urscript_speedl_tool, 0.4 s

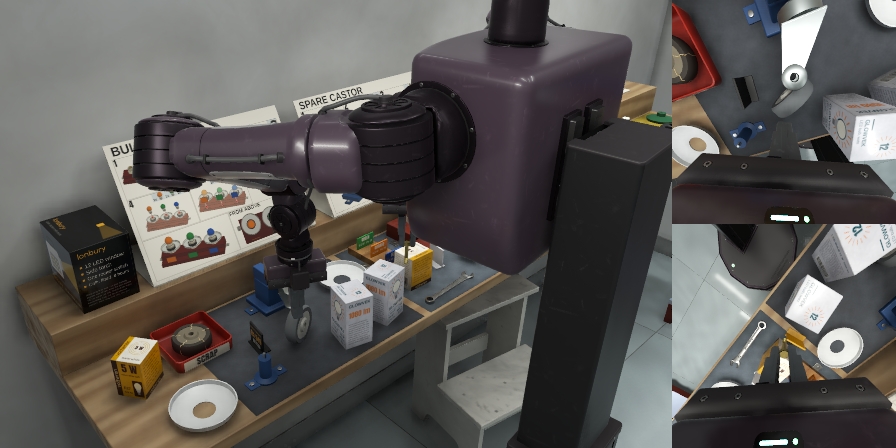R 147 656 1155, 0 100 1, -100 0 5, 12. L -82 713 982, 0 100 0, 96 0 30, 0. Base. Camera 810, 0 47 88, 100 1 0

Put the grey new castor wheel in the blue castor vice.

speedl(in_tool([0.001, 0.000, 0.000, 0.00, 0.00, 0.00]), a=5) # right
rq_move(255) # right
speedl(in_tool([0.058, 0.014, -0.040, 0.00, 0.00, -1.43]), a=5) # left
rq_move(162) # left
set_base([0.000, 0.000, 0.000])
